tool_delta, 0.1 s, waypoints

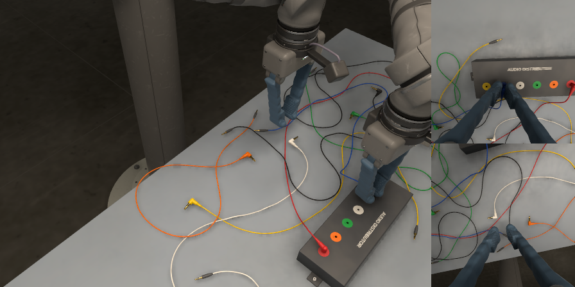R 125 514 525, 1 100 -2, -74 0 -67, 14. L 255 546 379, 0 100 -1, -82 -1 -58, 6. Camera 594, 0 75 66, 100 0 0

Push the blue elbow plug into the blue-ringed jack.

R501500500500500499500 L499500511500499502494
